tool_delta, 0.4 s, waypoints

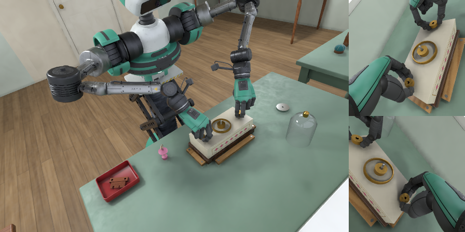R 8 583 553, -1 100 1, 81 1 -59, 16, tips 15 31 124, 24 63 125, 6 61 125, -10 42 57, -22 42 51. L 172 582 662, 0 100 1, 10 -1 100, 16, tips 14 -29 124, 25 -60 126, 6 -60 125, -10 -42 56, -22 -41 51. Base. Camera 674, -11 64 76, 99 16 0

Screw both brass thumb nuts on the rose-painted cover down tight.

R500501500499500567485t503516495i499493498m500494497r500501499l500500500 L501500499501500566485t504482495i498512496m500507497r499498499l500500500 B500500500
